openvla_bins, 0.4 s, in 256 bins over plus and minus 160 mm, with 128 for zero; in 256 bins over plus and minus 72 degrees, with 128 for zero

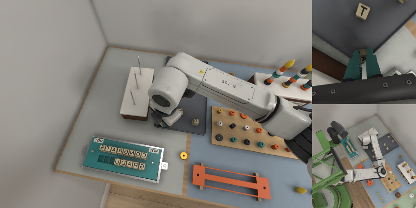R 28 63 543, 0 43 90, 66 67 -33, 15. Base. Head 11 64. Camera 1350, 0 -43 -90

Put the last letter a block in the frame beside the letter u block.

122 115 92 128 122 116 21 128 128 128 128 128
